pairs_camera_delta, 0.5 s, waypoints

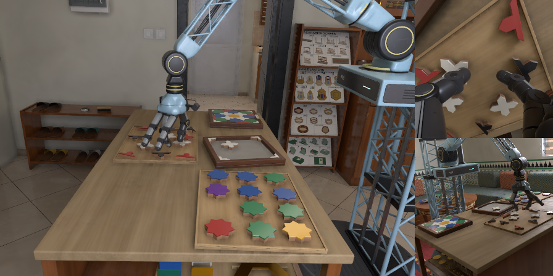R -122 4 1177, -4 94 34, -54 27 -80, 43, tips 0 -35 176, 30 124 157, 0 32 178, -30 125 157. Base. Camera 466, 4 -94 -34

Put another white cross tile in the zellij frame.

position x=+22 y=-16 z=+47 rotation rx=+0.0 ry=+3.4 rz=+1.2 grip=+1 thumb thumb_x=+0 thumb_y=+0 thumb_z=+0 index index_x=+0 index_y=+0 index_z=+0 middle middle_x=+0 middle_y=+0 middle_z=+0 ring ring_x=+0 ring_y=+0 ring_z=+0
